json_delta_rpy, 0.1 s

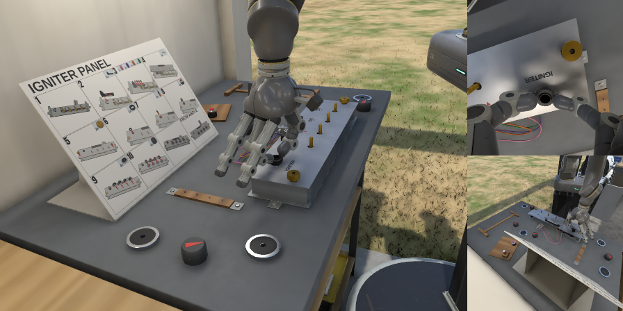R 510 103 62, 0 0 -100, 70 72 0, 21, tips 0 -23 158, 30 125 157, 0 21 160, -30 124 157. Base. Camera 538 795 428, 8 -89 -46, -100 -5 -8

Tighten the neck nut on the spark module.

{"arm": {"rotation": {"roll": 0.1, "pitch": 0.0, "yaw": 12.5}, "grip": 0.04}}
